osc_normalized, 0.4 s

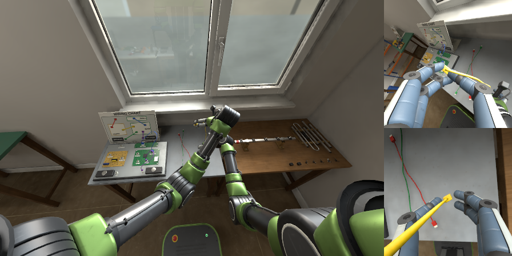R 621 -139 860, 34 12 -93, -4 -99 -14, 23, tips 0 -21 146, 12 19 147, -12 19 146. L 607 -77 1139, 43 69 -59, 39 -73 -57, 0, tips 0 7 143, 12 -15 148, -12 4 141. Base. Camera 113 -8 1668, 67 -5 -74, -7 -100 0

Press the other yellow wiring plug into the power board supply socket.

[0.000, 0.000, 0.000, 0.000, 0.000, 0.000, 0.85, 0.000, 0.048, -0.003, 0.000, -0.053, 0.000, 0.000, -0.045, -0.001, 0.000, 0.000, 0.000, 0.000, 0.000, 0.000, 1.00, 0.000, 0.000, 0.000, 0.000, 0.000, 0.000, 0.000, 0.000, 0.000, 0.000, 0.000, 0.000]
